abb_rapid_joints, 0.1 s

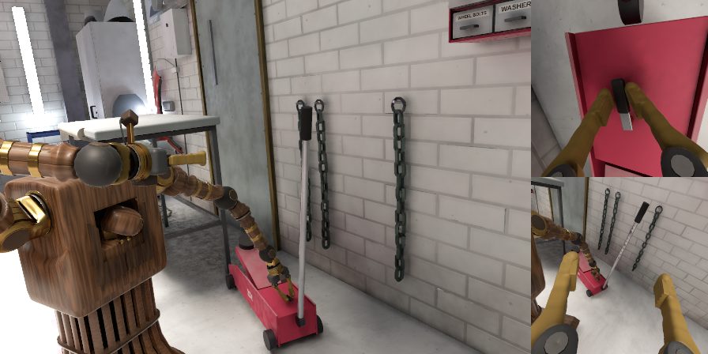R joints 145 38 40 95 36 -60 83, 443 -67 926, -11 98 -14, 99 11 -1, 100. L joints 29 65 82 51 158 7 -94, 282 649 191, 32 14 -94, -41 -87 -27, 17. Torso joints 25. Camera 1022 -674 1057, -51 83 -22, 86 50 -8
T_ROB_R: MoveAbsJ [144.5,38.1,40.3,95.0,35.8,-60.5,82.7], vmax, fine, tool0;
T_ROB_R: g_MoveTo 100.0;
T_ROB_L: MoveAbsJ [29.1,64.7,82.3,50.6,158.5,7.0,-94.3], vmax, fine, tool0;
T_ROB_L: g_MoveTo 17.4;
Set_torso [24.9];

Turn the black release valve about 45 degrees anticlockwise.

T_ROB_R: MoveAbsJ [144.5,38.1,40.4,95.0,35.9,-60.5,82.7], vmax, fine, tool0;
T_ROB_L: MoveAbsJ [38.7,62.6,66.0,49.6,162.1,3.1,-78.5], vmax, fine, tool0;
T_ROB_L: g_MoveTo 1.2;
